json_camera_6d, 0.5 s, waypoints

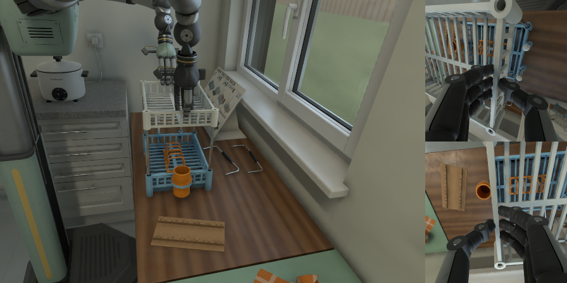R -86 -101 891, -7 85 52, -25 -52 82, 2, tips 0 -9 145, 23 11 146, 0 11 146, -23 10 146. L -184 -247 1140, 5 99 9, -25 -8 96, 3, tips 0 11 144, 23 -10 146, 0 -9 147, -23 -10 146. Base. Camera 689, 8 -87 -49
{"right": {"position": [-0.086, -0.101, 0.891], "rotation": [-0.967, 0.068, -0.247, -0.246, -0.520, 0.818], "gripper": 0.002, "thumb": [0.000, -0.009, 0.145], "index": [0.023, 0.011, 0.146], "middle": [0.000, 0.011, 0.146], "ring": [-0.023, 0.010, 0.146]}, "left": {"position": [-0.184, -0.247, 1.140], "rotation": [-0.967, 0.068, -0.246, -0.251, -0.077, 0.965], "gripper": 0.003, "thumb": [0.000, 0.011, 0.144], "index": [0.023, -0.010, 0.146], "middle": [0.000, -0.009, 0.147], "ring": [-0.023, -0.010, 0.146]}, "base": [0.000, 0.000, 0.000]}

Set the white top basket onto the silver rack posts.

{"right": {"position": [-0.088, -0.083, 0.902], "rotation": [-0.967, 0.067, -0.246, -0.244, -0.521, 0.818], "gripper": 0.000, "thumb": [0.000, 0.010, 0.135], "index": [0.023, 0.000, 0.142], "middle": [0.000, 0.001, 0.142], "ring": [-0.023, -0.004, 0.140]}, "left": {"position": [-0.185, -0.229, 1.150], "rotation": [-0.967, 0.069, -0.247, -0.252, -0.075, 0.965], "gripper": 0.000, "thumb": [0.000, -0.008, 0.134], "index": [0.023, 0.000, 0.142], "middle": [0.000, 0.003, 0.142], "ring": [-0.023, 0.001, 0.142]}, "base": [0.000, 0.000, 0.000]}
